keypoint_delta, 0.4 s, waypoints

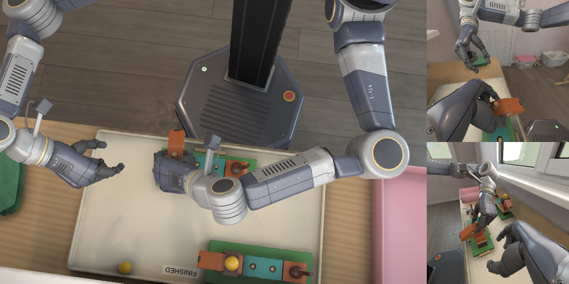R -221 861 227, 45 81 39, 65 0 -76, 31, tips 15 15 125, 15 78 126, 7 44 74, -10 40 66, -21 39 60. L -84 902 244, 1 82 58, 100 0 -1, 17, tips 15 -24 124, 16 -69 125, 7 -43 66, -10 -40 59, -21 -40 53. Base. Camera 1053, 0 96 29, 100 0 0

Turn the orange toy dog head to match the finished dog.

R500501500497499504503499497t500500500i501501500m500500500r500500500l500500500 L518500503443501501475501487t501479494i502521493m500499497r499498498l500499499
